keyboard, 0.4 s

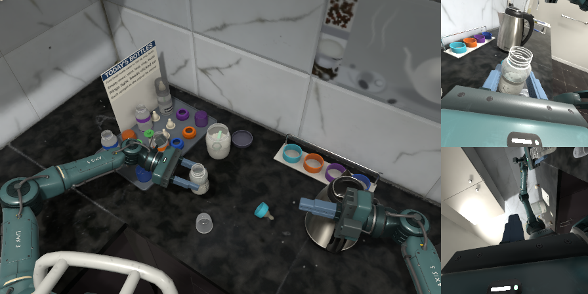R 166 665 393, -96 1 28, -4 99 -16, 0. L -83 841 588, 93 25 -28, -29 0 -96, 51. Base. Camera 998, -2 77 64, 100 2 0

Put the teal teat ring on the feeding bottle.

L> x7 B 4 56 -0.9
